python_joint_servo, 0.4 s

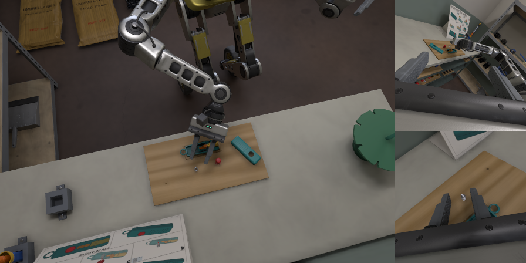R joints 99 49 -110 93 -143 77 99, 608 -373 70, 62 -55 -56, -66 -75 0, 36. L joints 37 30 19 129 -82 88 16, 376 174 291, 43 -89 -13, -81 -45 39, 110. Torso joints 236. Camera 788 -470 869, -31 14 -94, 38 92 2
right.servo_j([1.723, 0.849, -1.927, 1.622, -2.490, 1.350, 1.721])
right.gripper.move(0.036)
left.servo_j([0.649, 0.530, 0.329, 2.254, -1.426, 1.531, 0.284])
left.gripper.move(0.110)
torso.move(0.236)

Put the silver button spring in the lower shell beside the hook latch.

right.servo_j([1.735, 1.003, -1.957, 1.671, -2.568, 1.018, 1.540])
left.servo_j([0.656, 0.533, 0.326, 2.253, -1.426, 1.531, 0.289])
torso.move(0.234)
